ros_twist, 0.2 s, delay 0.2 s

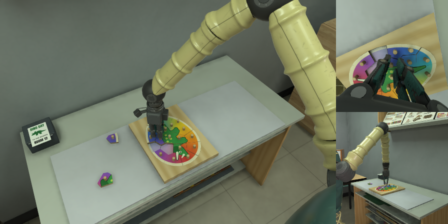R 731 -247 79, 0 0 -100, 39 -92 0, 18. Camera 284 319 944, 39 -57 -72, -84 -55 -2

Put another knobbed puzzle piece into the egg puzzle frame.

twist: {linear: {x: 0.239, y: 0.126, z: 0.005}, angular: {x: 0.00, y: 0.01, z: 1.84}}
gripper: {position: 0.024}
